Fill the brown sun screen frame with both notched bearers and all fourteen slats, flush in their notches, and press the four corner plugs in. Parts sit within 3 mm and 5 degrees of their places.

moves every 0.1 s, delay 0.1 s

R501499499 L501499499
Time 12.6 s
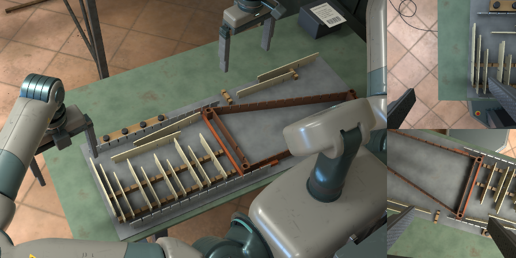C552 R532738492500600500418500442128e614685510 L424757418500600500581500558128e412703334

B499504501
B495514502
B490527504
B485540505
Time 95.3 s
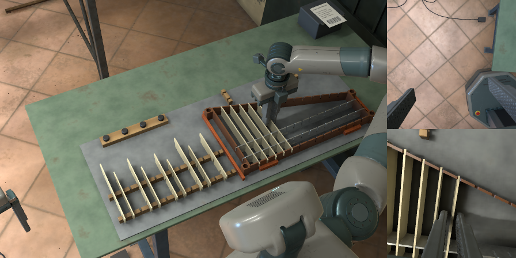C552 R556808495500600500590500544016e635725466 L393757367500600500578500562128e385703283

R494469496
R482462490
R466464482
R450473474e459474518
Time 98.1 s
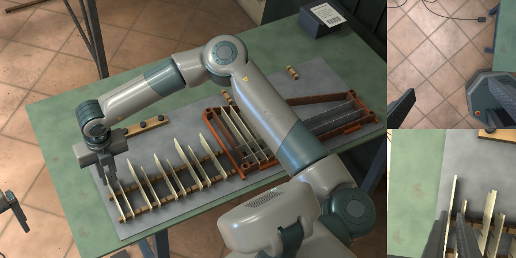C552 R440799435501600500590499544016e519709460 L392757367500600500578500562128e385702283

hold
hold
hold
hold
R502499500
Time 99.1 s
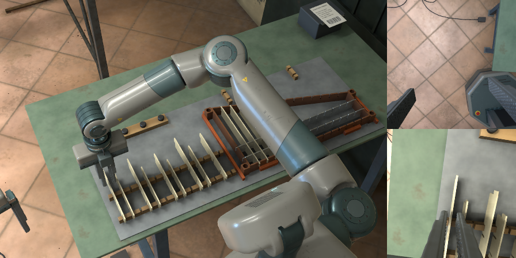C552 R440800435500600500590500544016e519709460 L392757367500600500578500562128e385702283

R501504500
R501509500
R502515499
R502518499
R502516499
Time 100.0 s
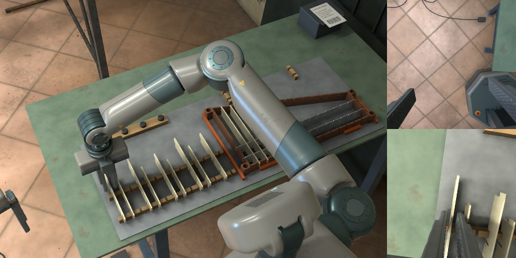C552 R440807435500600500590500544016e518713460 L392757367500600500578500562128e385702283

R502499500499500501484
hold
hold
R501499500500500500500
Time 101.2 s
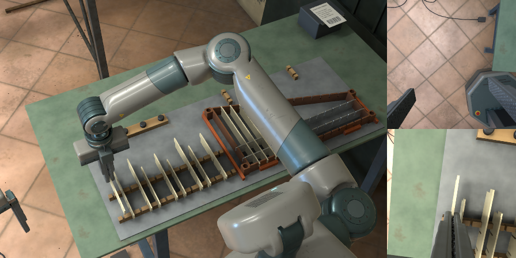C552 R442795436499600500590501544002e520707460 L392757367500600500578500562128e385702283

R556482526
R563491529
R566496531e561494523
R566498531
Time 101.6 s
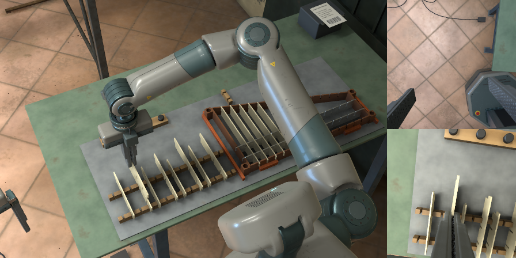C552 R456789443499600500590501544002e536702467 L392757367500600500578500562128e385702283

R567499531
R567499531
R567499531
R567500531
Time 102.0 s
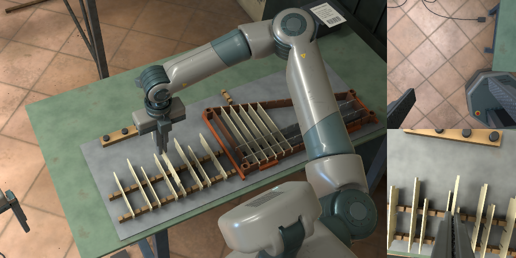C552 R476788453499600500590501544002e558701474 L392757367500600500578500562128e385703283

R567500531e568507506
R567499531e568507502
R567499531
R567499530
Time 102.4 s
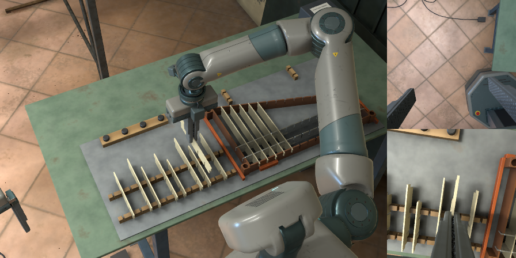C552 R500789465499600500590501544002e580703477 L392757367500600500578500562128e385703283

R566499530
R567500530
R566500531e564515487
R566499531
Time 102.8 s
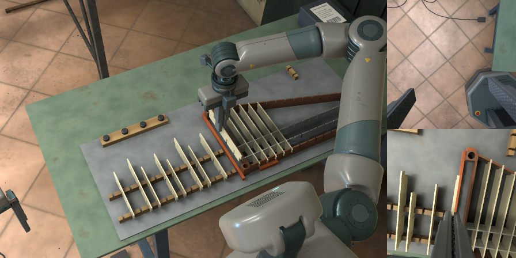C552 R520789475499600499590501544002e603708476 L393757367500600500578500562128e385703283

R566499531
R566499530
R566500530
R565503530
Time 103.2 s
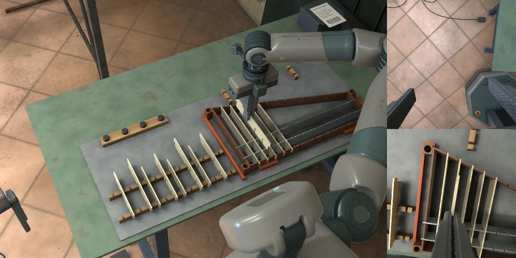C552 R541789485499600499590501544002e623714470 L393757367500600500578500562128e385703283

R562506529
R553513524
R541519518e524515486
R525521511
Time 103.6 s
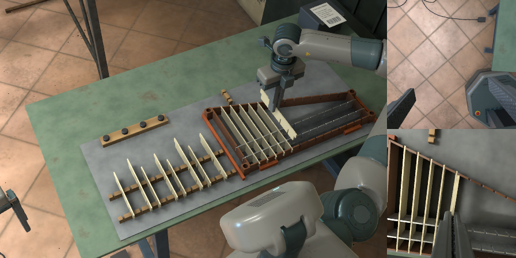C552 R559791494499600499590501544002e638722463 L393757367500600500578500562128e385703283

R513519505
R505512501
hold
hold
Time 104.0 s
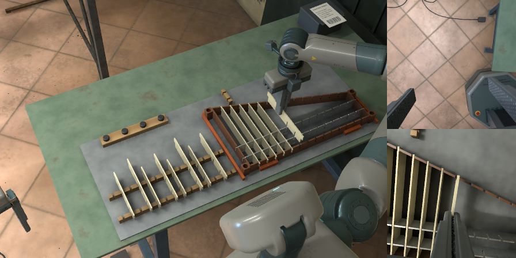C552 R564797497499600500590501544002e642725461 L393757367500600500578500562128e385703283

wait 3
R500499499
R499499499
R499499498
hold
hold
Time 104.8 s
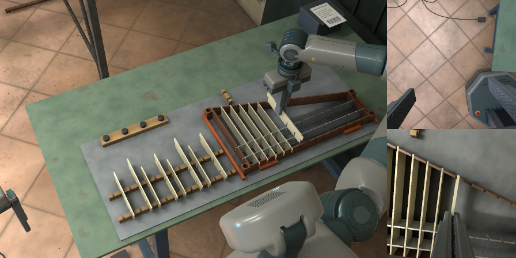C552 R564798497499600500590501544002e642725461 L393757367500600500578500562128e385703283

hold
R500500499
R500501499
R500502499
R500504499
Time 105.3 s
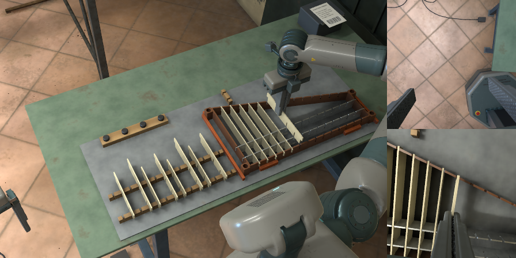C552 R564798496499600500590501544002e642725461 L393757367500600500578500562128e385703283

R500507499
R501510499
R501511499
R501511499
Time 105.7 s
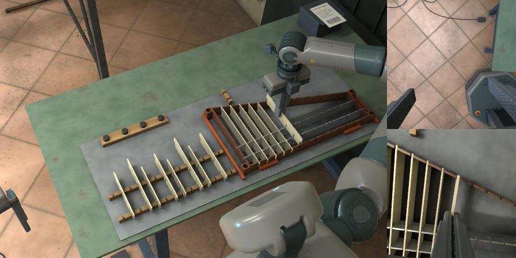C552 R564800496500600500590501544002e641726462 L393757367500600500578500562128e385703283

R500509499
R500508499
R500508499
R500510499
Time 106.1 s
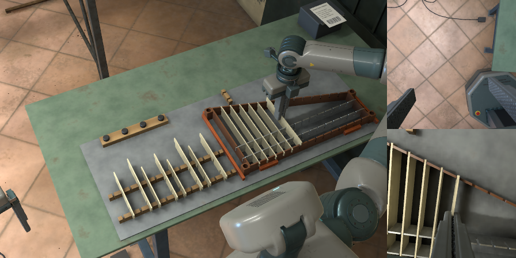C552 R564803496499600500590501544002e641727462 L393757367500600500578500562128e385703283

R500510499
R500509498
R500506499
hold
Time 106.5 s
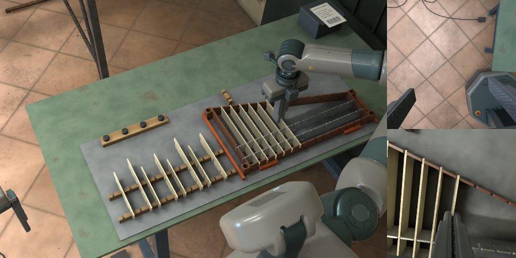C552 R564807496500600500590501544002e641728462 L393757367500600500578500562128e385703283

R500500499
hold
hold
R500500499500500500514
hold
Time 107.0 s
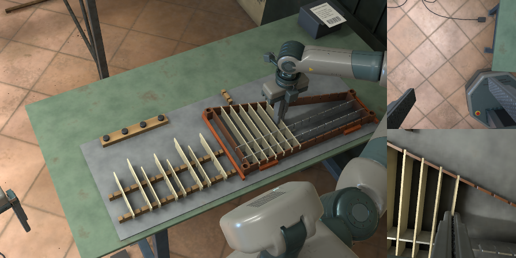C552 R564808496499600500590501544002e641728462 L393757367500600500578500562128e385703283

hold
hold
R501492499
R501481499
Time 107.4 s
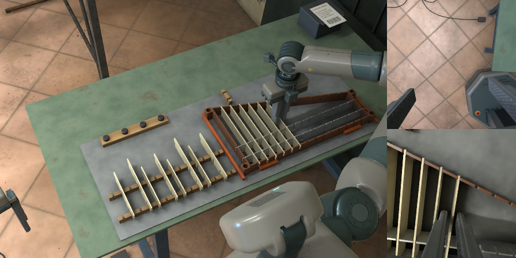C552 R564808496499600500590501544016e641728462 L393757367500600500578500562128e385703283

R494469496
R483462490
R467464482e476477513
R452473474
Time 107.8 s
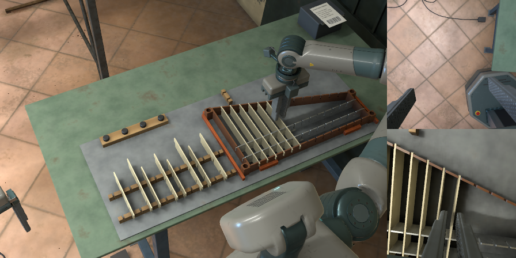C552 R562801496499600500590501544016e641726462 L393757367500600500578500562128e385703283

R441484468
R435492465
R434497464e440475525
R433498464e436475523
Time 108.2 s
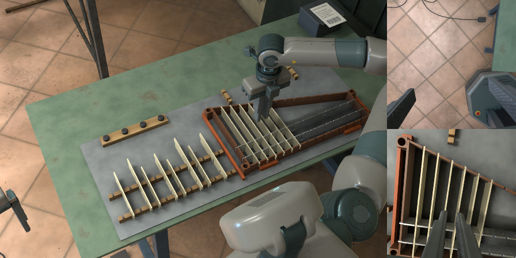C552 R546794487500600500590500544016e629718468 L393757367500600500578500562128e385703283

R433499464e433476520
R433499464
R432499464
R432499464
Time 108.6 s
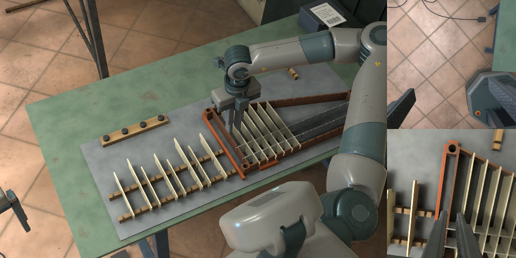C552 R524794476500600500590500544016e608710475 L393757367500600500578500562128e385703283

R434501465
R438504466e430492505
R447510471e437496502
R460516477
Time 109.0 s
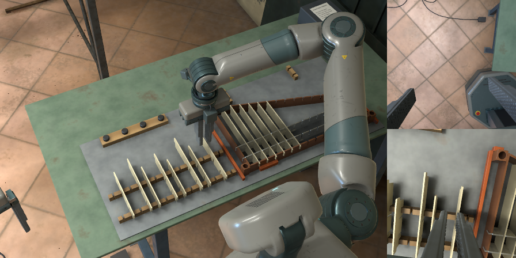C552 R503794465500600500590500544016e585707478 L392757367500600500578500562128e385703283

R474517485
R487512492
hold
R499501499
